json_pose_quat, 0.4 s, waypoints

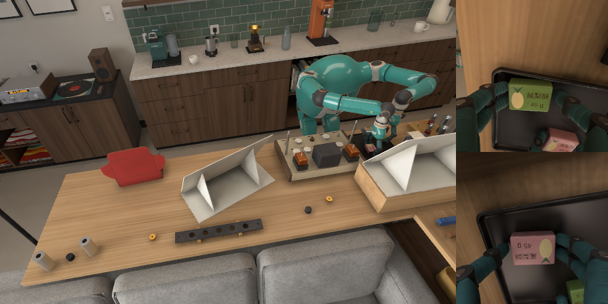R 620 -78 893, 0 1 -100, -99 14 0, 64, tips 0 -41 146, 12 40 147, -12 40 147. L 549 26 896, 1 -13 -99, 99 10 0, 64, tips 0 41 145, 12 -40 147, -12 -40 147. Base. Camera 1485 -930 1854, -73 9 -68, 18 98 -7
{"right": {"position": [0.620, -0.078, 0.893], "rotation": [0.004, -0.654, 0.756, 0.003], "gripper": 0.064, "thumb": [0.000, -0.041, 0.146], "index": [0.012, 0.040, 0.147], "middle": [-0.012, 0.040, 0.147]}, "left": {"position": [0.549, 0.026, 0.896], "rotation": [0.049, 0.669, 0.741, -0.046], "gripper": 0.064, "thumb": [0.000, 0.041, 0.145], "index": [0.012, -0.040, 0.147], "middle": [-0.012, -0.040, 0.147]}, "base": [0.000, 0.000, 0.000]}

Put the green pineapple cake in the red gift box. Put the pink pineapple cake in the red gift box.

{"right": {"position": [0.620, -0.078, 0.894], "gripper": 0.062, "thumb": [0.000, -0.038, 0.146], "index": [0.012, 0.037, 0.147], "middle": [-0.012, 0.038, 0.147]}, "left": {"position": [0.549, 0.026, 0.894], "rotation": [0.050, 0.669, 0.740, -0.046], "gripper": 0.062, "thumb": [0.000, 0.038, 0.145], "index": [0.012, -0.037, 0.147], "middle": [-0.012, -0.038, 0.147]}}
